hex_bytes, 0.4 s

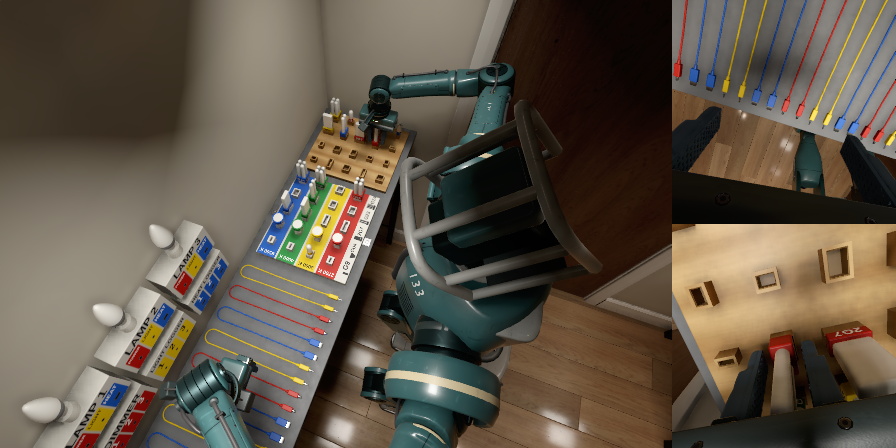R 95 994 866, 0 100 1, -93 0 37, 32. L -215 812 68, 0 100 0, 27 0 96, 110. Base. Camera 1045, -3 87 48, 100 4 0

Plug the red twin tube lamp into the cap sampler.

7FF7FF7FA800800800FF3800800800800800800000800800800
